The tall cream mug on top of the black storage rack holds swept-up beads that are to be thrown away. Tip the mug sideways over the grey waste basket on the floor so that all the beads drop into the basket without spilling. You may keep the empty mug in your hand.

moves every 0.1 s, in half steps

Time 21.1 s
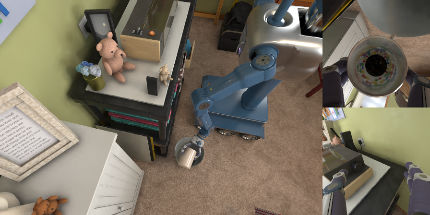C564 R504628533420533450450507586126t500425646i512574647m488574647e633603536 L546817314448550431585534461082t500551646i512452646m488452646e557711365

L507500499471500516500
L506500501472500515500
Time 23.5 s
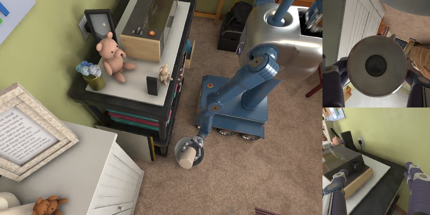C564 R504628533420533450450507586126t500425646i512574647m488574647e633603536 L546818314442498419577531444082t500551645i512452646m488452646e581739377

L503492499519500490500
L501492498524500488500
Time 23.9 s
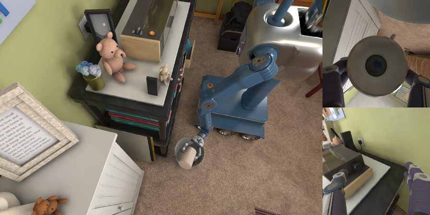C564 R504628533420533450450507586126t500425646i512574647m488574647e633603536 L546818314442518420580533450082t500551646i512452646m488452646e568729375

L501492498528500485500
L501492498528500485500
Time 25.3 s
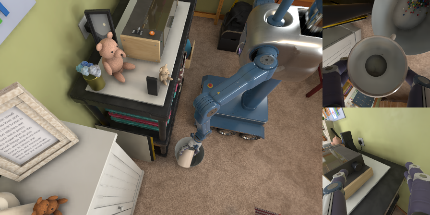C564 R504628533420533450450507586126t500425646i512574647m488574647e633603536 L543817316461582457591541496082t500551646i512452646m488452646e557689345

L501496498521456525500
L502496501525446529500
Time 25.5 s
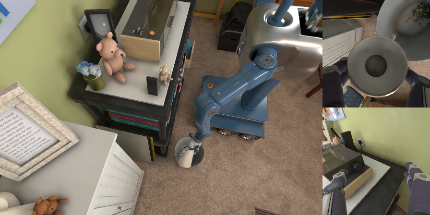C564 R504628533420533450450507586126t500425646i512574647m488574647e633603536 L543817316461582457586548514082t500551646i512452646m488452646e557689345

L502496501532434535500
L503496499535424541500
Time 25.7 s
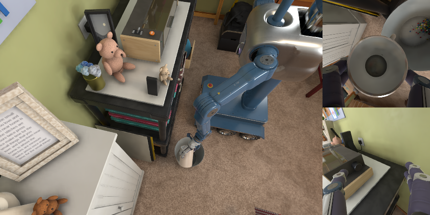C564 R504628533420533450450507586126t500425646i512574647m488574647e633603536 L543817316461582458573555540082t500551646i512452646m488452646e557689345

L503496499536418544500
L503496499538416545500
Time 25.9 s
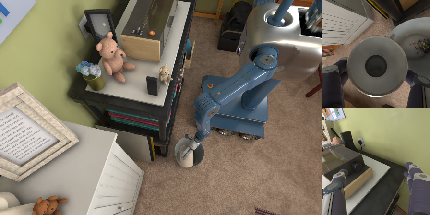C564 R504628533420533450450507586126t500425646i512574647m488574647e633603536 L543817316461582457547557567082t500551646i512452646m488452646e557689345

L503494499539416546500
L503496499539416546500
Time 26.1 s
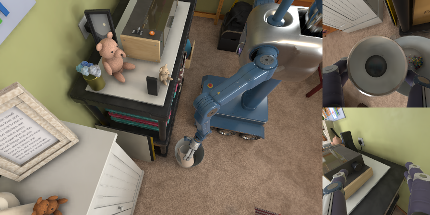C564 R504628533420533450450507586126t500425646i512574647m488574647e633603536 L543817316461582457514551585082t500551646i512452647m488452646e557689345

L503496499539414546500
L503496499540418544500
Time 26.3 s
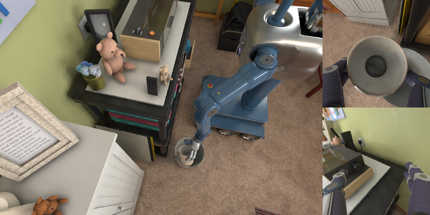C564 R504628533420533450450507586126t500425646i512574647m488574647e633603536 L543817316461582457477537590082t500551646i512452647m488452646e557689345

L503496499536426539500
L503496499532434535500
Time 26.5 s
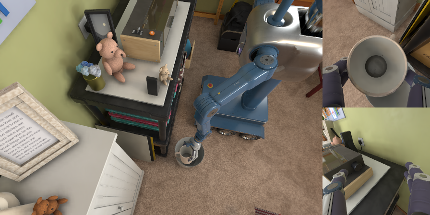C564 R504628533420533450450507586126t500425646i512574647m488574647e633603536 L543817316461582457448519583082t500551646i512452647m488452646e557689345

L501496498523450525500
L501496498515464519500
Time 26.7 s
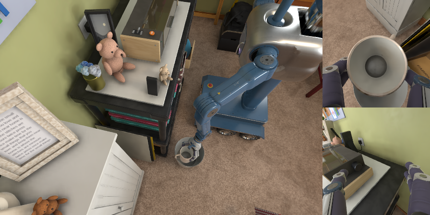C564 R504628533420533450450507586126t500425646i512574647m488574647e633603536 L543817316462582457431506573082t500551646i512452647m488452646e557689345

L502496501508482511500
hold
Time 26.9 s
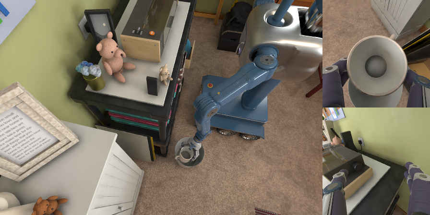C564 R504628533420533450450507586126t500425646i512574647m488574647e633603536 L543817316461582457426500567082t500551646i512452647m488452646e557689345

hold
L503496499500500500500
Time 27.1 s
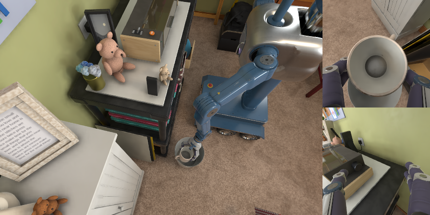C564 R504628533420533450450507586126t500425646i512574647m488574647e633603536 L543817316461582457426500567082t500551646i512452647m488452646e557689345

hold
hold
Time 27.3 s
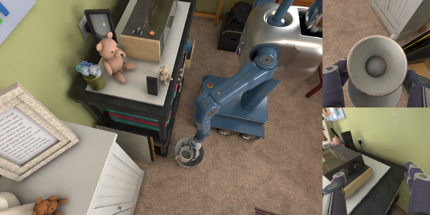C564 R504628533420533450450507586126t500425646i512574647m488574647e633603536 L543817316461582457425499567082t500551646i512452647m488452646e557689345

hold
hold
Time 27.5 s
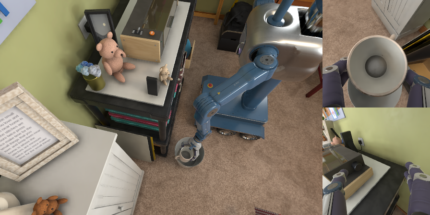C564 R504628533420533450450507586126t500425646i512574647m488574647e633603536 L543817316461582457425500567082t500551646i512452647m488452646e557689345

hold
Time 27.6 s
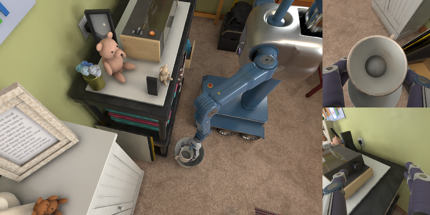C564 R504628533420533450450507586126t500425646i512574647m488574647e633603536 L543817316461582457425500567082t500551646i512452647m488452646e557689345

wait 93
Lt500465495i500527496m500527496
hold
hold
hold
hold
hold
hold
hold
hold
hold
hold
hold
hold
hold
hold
hold
hold
hold
hold
hold
hold
hold
hold
hold
hold
hold
hold
hold
hold
hold
hold
hold
hold
hold
hold
hold
hold
hold
hold
hold
hold
hold
hold
hold
hold
hold
hold
hold
hold
hold
hold
hold
hold
done
